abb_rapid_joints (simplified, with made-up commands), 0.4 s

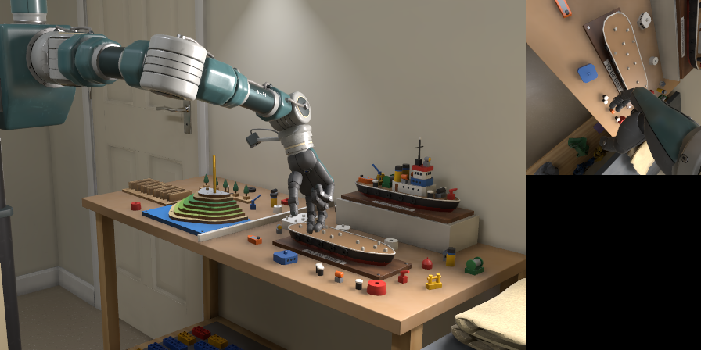R joints 88 95 -106 101 65 -74 -2, 325 -568 918, -56 -43 -71, 79 -1 -62, 59, tips 15 10 124, 24 84 126, 7 84 126, -10 40 66, -21 39 59. Torso joints 733. Base. Camera -616 -1377 1279, 70 69 -21, 70 -71 0
MoveAbsJ [87.8,94.9,-106.1,100.8,64.8,-73.9,-2.3], v10, fine, tool0;
g_MoveTo 59.2;
Set_thumb [14.9,9.7,124.3];
Set_index [23.9,83.5,125.6];
Set_middle [6.6,84.3,125.5];
Set_ring [-10.0,40.1,65.7];
Set_little [-21.5,38.9,59.2];
Set_torso [732.9];
Set_base [0.0,0.0,0.0];

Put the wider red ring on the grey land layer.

MoveAbsJ [85.4,94.6,-106.1,96.1,60.5,-71.9,32.2], v80, fine, tool0;
g_MoveTo 59.5;
Set_thumb [14.9,9.2,124.2];
Set_index [23.8,83.7,125.6];
Set_middle [6.5,84.5,125.3];
Set_ring [-10.0,40.2,65.0];
Set_little [-21.0,39.0,58.4];
Set_base [0.0,-0.1,0.0];
